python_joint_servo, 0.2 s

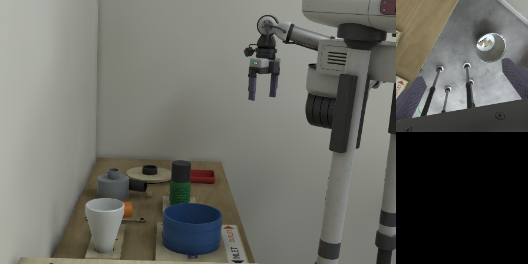R joints 90 103 -69 113 -70 104 -152, 597 -218 334, 0 0 -100, 0 -100 0, 110. Torso joints 652. Base. Camera -423 1315 613, 63 -75 -22, -76 -65 6
arm.servo_j([1.573, 1.790, -1.209, 1.971, -1.219, 1.807, -2.661])
arm.gripper.move(0.110)
torso.move(0.652)
base.move(0.000, 0.000, 0.000)

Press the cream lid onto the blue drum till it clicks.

arm.servo_j([1.580, 1.790, -1.203, 1.977, -1.216, 1.807, -2.660])
base.move(0.023, -0.002, 0.000)
